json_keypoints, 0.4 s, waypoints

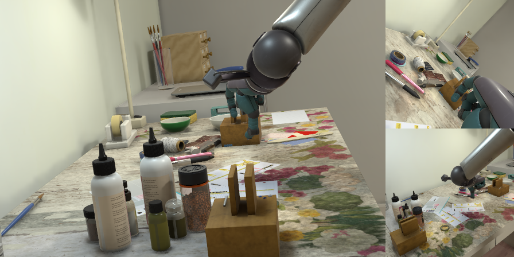R 323 602 85, 41 5 -91, 88 25 41, 41, tips 15 8 117, 15 86 118, 6 43 75, -10 40 66, -21 39 60. Camera -756 688 300, 98 1 -19, -1 -99 -12
{"arm": {"points": [274.4, 595.5, 194.0, 296.6, 593.9, 72.2, 350.3, 609.1, 97.1], "thumb": [15.2, 8.4, 117.2], "index": [15.1, 85.6, 118.2], "middle": [6.0, 43.5, 74.6], "ring": [-9.9, 40.0, 65.9], "little": [-20.9, 39.1, 59.7]}}

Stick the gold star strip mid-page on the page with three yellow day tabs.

{"arm": {"points": [298.5, 598.4, 179.1, 323.1, 597.5, 57.8, 375.7, 612.9, 83.5], "thumb": [14.6, 8.7, 116.7], "index": [15.5, 85.6, 117.8], "middle": [6.0, 43.3, 74.1], "ring": [-9.8, 40.2, 66.0], "little": [-21.3, 39.2, 59.7]}}
